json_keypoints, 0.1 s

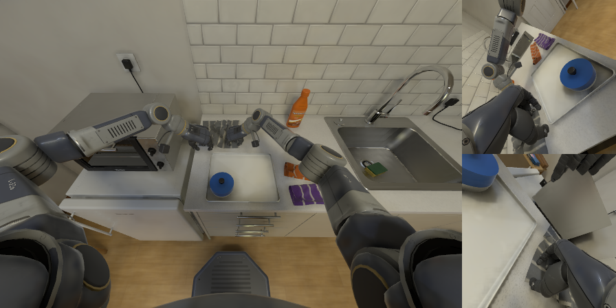R 661 -17 925, 24 -1 -97, 1 100 0, 17, tips 14 24 125, 15 68 125, 7 43 74, -10 40 66, -22 39 60. L 535 117 1038, 24 0 -97, 1 100 1, 19, tips 15 -23 124, 15 -71 125, 7 -43 75, -10 -40 66, -21 -39 60. Base. Head 0 52. Camera 109 1 1540, 62 0 -78, 0 -100 0
{"right": {"points": [631.5, -16.2, 1041.3, 660.7, -35.2, 925.0, 661.0, 1.4, 924.9], "thumb": [14.2, 24.3, 124.5], "index": [15.1, 68.4, 125.1], "middle": [6.6, 43.3, 74.4], "ring": [-10.1, 40.3, 66.3], "little": [-21.6, 39.1, 59.9]}, "left": {"points": [506.4, 116.8, 1154.7, 535.5, 137.1, 1038.4, 535.1, 97.7, 1038.1], "thumb": [14.7, -22.8, 124.1], "index": [14.9, -71.0, 125.3], "middle": [6.6, -43.3, 74.6], "ring": [-9.9, -40.3, 66.0], "little": [-21.4, -38.9, 59.7]}, "base": [0.0, 0.0, 0.000], "head": [-0.001, 0.900]}

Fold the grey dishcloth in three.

{"right": {"points": [632.4, -15.2, 1038.4, 661.3, -30.8, 922.1, 661.6, -0.7, 922.0], "thumb": [15.2, 29.3, 124.5], "index": [15.1, 64.6, 125.1], "middle": [6.5, 43.4, 74.6], "ring": [-9.5, 40.4, 65.8], "little": [-21.4, 39.1, 60.0]}, "left": {"points": [506.7, 117.0, 1154.8, 535.7, 137.2, 1038.4, 535.3, 97.8, 1038.1], "thumb": [14.8, -22.6, 124.2], "index": [15.2, -71.3, 124.8], "middle": [6.6, -43.3, 74.7], "little": [-21.4, -38.9, 59.5]}, "base": [0.0, -0.1, 0.000]}
